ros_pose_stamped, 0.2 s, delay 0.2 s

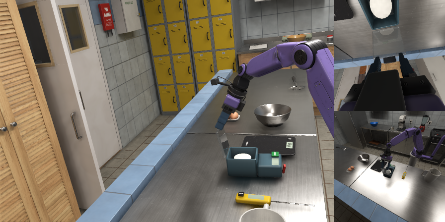R 543 -234 203, 50 3 -87, -7 100 0, 52. Camera 269 783 634, 41 -85 -32, -91 -38 -16
pose: {position: {x: 0.5433, y: -0.2343, z: 0.2031}, orientation: {x: -0.033, y: 0.965, z: 0.009, w: 0.259}}
gripper: {position: 0.0525}

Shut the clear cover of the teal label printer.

pose: {position: {x: 0.5468, y: -0.2343, z: 0.1988}, orientation: {x: -0.035, y: 0.965, z: 0.008, w: 0.259}}
